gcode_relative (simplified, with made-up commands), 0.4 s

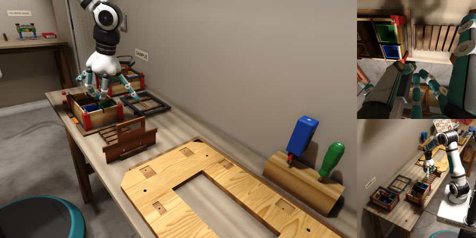R 370 -329 173, -14 14 -98, -88 -47 6, 12, tips 0 -14 147, 112 -36 129, 8 11 146, -8 11 147, -110 -36 132. Base. Camera 19 -942 484, 68 53 -51, 64 -77 7

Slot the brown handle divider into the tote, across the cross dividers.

G91 G1 X1.7 Y-68.7 Z0.5 A-2.0 B-5.5 C23.1 S11.3
M100 (little) -1.1 0.1 -1.1
